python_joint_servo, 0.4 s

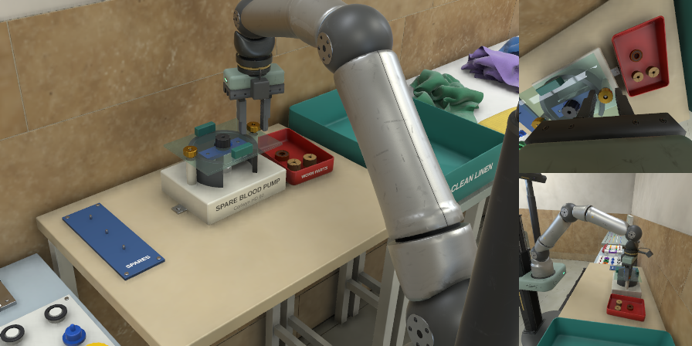R joints 14 39 -5 69 3 73 3, 634 -181 124, 0 0 -100, -37 -93 0, 35. Torso joints 413. Camera -239 576 710, 64 -57 -52, -66 -75 1
arm.servo_j([0.246, 0.673, -0.086, 1.201, 0.058, 1.269, 0.044])
arm.gripper.move(0.035)
torso.move(0.413)

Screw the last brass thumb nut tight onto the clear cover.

arm.servo_j([0.348, 0.673, 0.089, 1.200, -0.055, 1.271, -0.723])
